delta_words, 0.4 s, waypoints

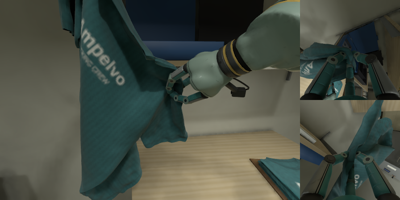R 65 96 370, -49 52 70, -65 33 -69, 0, tips 0 -8 147, 5 4 147, -5 6 147. L -142 -214 364, 2 33 94, -10 -94 33, 0, tips 0 10 148, 4 -5 148, -5 -3 148. Base. Head -8 18. Camera 588, 0 31 95, 100 0 0

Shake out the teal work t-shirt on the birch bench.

R right 44 up 57 away 10 tipaway 7 ccw 3 tipright 13 open 52t500535474i462476459m536475459 L left 29 down 11 near 6 tipnear 2 ccw 1 open 53t500464473i461524457m539523457
